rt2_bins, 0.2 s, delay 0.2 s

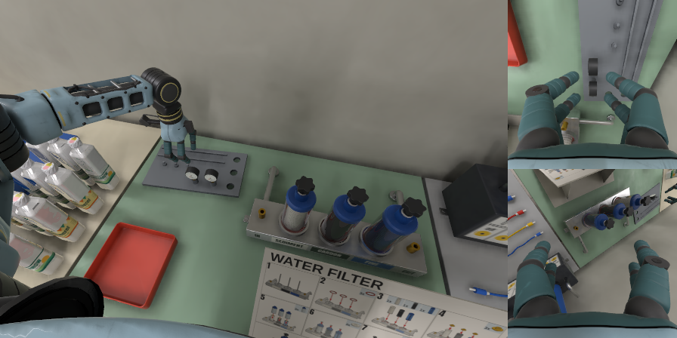R 375 -435 1254, 12 47 -88, 34 81 48, 112, tips 19 -66 131, 19 66 131, -19 66 131, -19 -66 131. L 520 332 971, -1 0 -100, 100 10 -1, 36, tips 18 26 131, 19 -26 131, -19 -26 131, -19 27 131. Base. Head 14 53. Camera 125 18 1502, 58 15 -80, 25 -97 0

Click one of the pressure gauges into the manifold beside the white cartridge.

0 128 128 128 128 128 128 0 128 128 128 128 128 128 128 128 128 128 128 128 128 128 124 128 128 128 173 128 128 128 128 128 128 128 128 128 128 128 128 128 128 128 128 128
